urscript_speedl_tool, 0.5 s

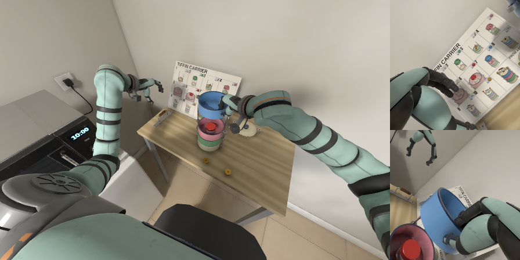R 98 324 367, -15 93 34, -39 -37 84, 0, tips 13 34 103, 18 43 104, 5 44 105. L -177 339 500, 16 95 26, -51 31 -81, 56, tips 13 -5 104, 18 -73 105, 3 -74 105. Base. Head 20 47. Camera 592, -1 76 66, 100 1 0

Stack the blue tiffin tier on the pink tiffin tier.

speedl(in_tool([0.001, -0.022, 0.057, -0.02, 0.00, -0.01]), a=5) # right
rq_move(255) # right
set_thumb([0.000, 0.000, 0.000]) # right
set_index([0.000, 0.000, 0.000]) # right
set_middle([0.001, 0.001, 0.001]) # right
speedl(in_tool([0.000, 0.000, 0.000, 0.00, 0.00, 0.00]), a=5) # left
rq_move(78) # left
set_thumb([0.000, 0.000, 0.000]) # left
set_index([0.000, 0.000, 0.000]) # left
set_middle([0.000, 0.000, 0.000]) # left
set_base([0.000, 0.000, 0.000])
set_head([0.00, 0.00])
